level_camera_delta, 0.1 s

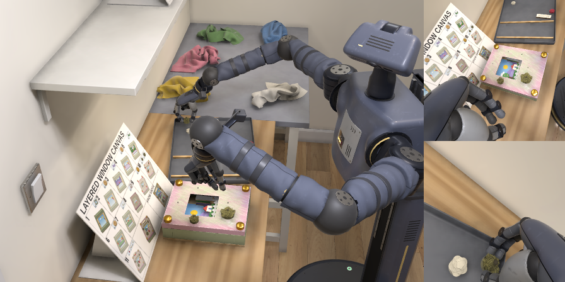R -123 1124 1713, 0 100 0, -99 0 15, 22, tips 15 28 125, 24 64 125, 6 66 125, -10 41 57, -21 41 52. L 4 820 951, 38 92 -9, 56 -30 -77, 4, tips 15 -37 125, 24 -56 125, 6 -56 125, -10 -40 67, -22 -39 60. Base. Camera 1165, -1 59 81, 100 2 0

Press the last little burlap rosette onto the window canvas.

R506491460500500500485t501510497i499495498m500495498r499501500l500501499 L500500500500500500499t500500500i500500500m500500500r500500500l500500500 B500500500
